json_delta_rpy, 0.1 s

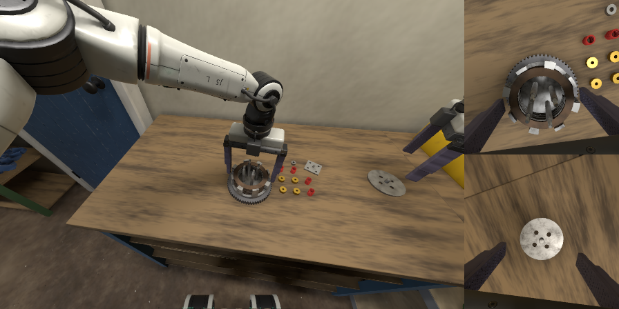R 456 -534 112, 0 0 -100, -82 57 0, 121. L 449 -59 67, 0 0 -100, -24 -97 0, 128. Base. Head 0 46. Camera 151 0 457, 70 0 -72, 0 -100 0

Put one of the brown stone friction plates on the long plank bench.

{"left": {"grip": 0.69}}
